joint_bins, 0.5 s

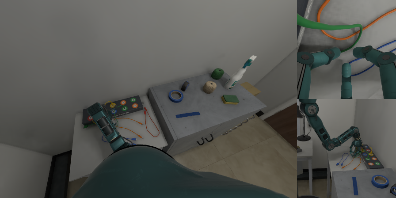R joints -26 22 97 -9 -94 -162, 456 180 29, -24 -3 -97, -97 -9 24, 26, tips 0 -21 152, 19 11 152, -19 11 153. Torso joints 648. Base. Camera 103 -17 735, 59 -14 -79, -23 -97 0

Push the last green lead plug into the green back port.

126 120 134 127 130 131 46 128 128 128 128 128 128 128 128 128 128 128 128 128
